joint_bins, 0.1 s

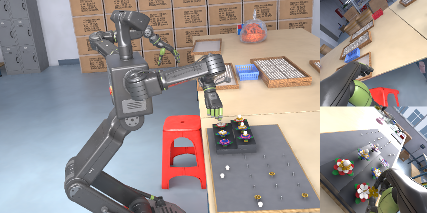R joints 101 8 -116 96 -83 102 -4, 416 -89 75, 0 0 -100, -5 -100 0, 11, tips 17 28 106, 18 64 108, 7 43 69, -10 41 61, -22 40 55. L joints 59 121 -48 124 104 -57 12, 314 456 253, 0 0 -100, -100 0 0, 96, tips 15 12 123, 21 -106 124, 4 -106 125, -13 -107 122, -28 -104 102. Torso joints 346. Base. Camera -153 -1725 815, 17 92 -35, 97 -21 -9

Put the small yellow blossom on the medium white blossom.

127 129 127 126 126 127 126 23 128 128 128 128 128 128 128 128 128 128 128 128 128 128 128 128 128 128 128 128 128 128 255 128 128 128 128 128 128 128 128 128 128 128 128 128 128 128 128 128 128 128
